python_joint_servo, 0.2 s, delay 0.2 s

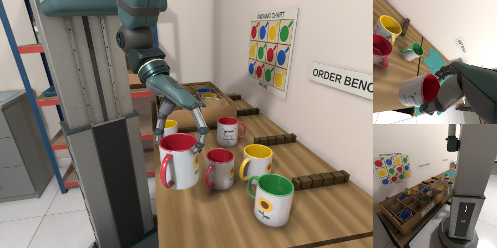R joints -4 68 136 -65 -30, 403 18 220, 15 -29 -95, 89 45 0, 72, tips 15 3 125, 22 91 125, 4 90 125. Torso joints 963. Base. Camera 743 -205 442, -74 54 -41, 60 80 -5
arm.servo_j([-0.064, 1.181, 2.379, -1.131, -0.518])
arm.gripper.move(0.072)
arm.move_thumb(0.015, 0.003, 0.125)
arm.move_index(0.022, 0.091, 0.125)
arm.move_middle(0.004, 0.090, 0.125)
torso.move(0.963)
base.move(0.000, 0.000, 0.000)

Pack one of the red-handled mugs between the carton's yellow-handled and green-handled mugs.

arm.servo_j([-0.065, 1.179, 2.387, -1.140, -0.517])
arm.gripper.move(0.057)
arm.move_thumb(0.017, 0.043, 0.119)
arm.move_index(0.021, 0.062, 0.123)
arm.move_middle(0.004, 0.076, 0.123)
base.move(-0.021, 0.000, 0.045)
